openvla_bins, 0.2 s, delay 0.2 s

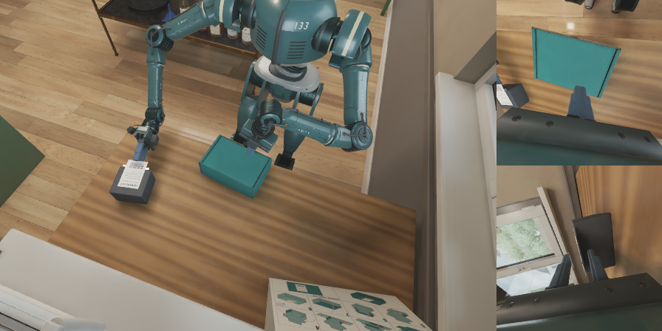R -419 -20 1039, -16 90 -41, -2 41 91, 32. L 7 -49 940, -27 47 84, 85 53 -3, 0. Base. Camera 1722, 4 -51 -86

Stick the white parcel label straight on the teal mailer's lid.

128 128 128 128 128 128 1 128 128 128 128 128 128 0 128 128 128
